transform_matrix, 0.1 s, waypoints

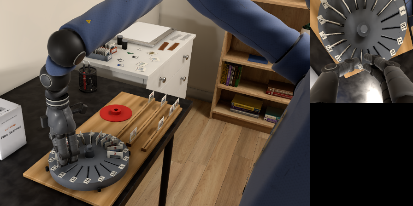R 667 263 73, -2 1 -100, -94 33 2, 10, tips 0 -17 176, 15 16 178, -15 16 178. Camera 64 755 700, 45 -74 -50, -83 -55 7
matrix: -0.335 -0.942 -0.019 0.667 -0.942 0.335 0.011 0.263 -0.004 0.022 -1.000 0.073; gripper: 0.010; thumb: 0.000 -0.017 0.176; index: 0.015 0.016 0.178; middle: -0.015 0.016 0.178

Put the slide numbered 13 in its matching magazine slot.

matrix: -0.335 -0.942 -0.013 0.665 -0.942 0.334 0.020 0.255 -0.015 0.019 -1.000 0.097; thumb: 0.000 -0.017 0.177
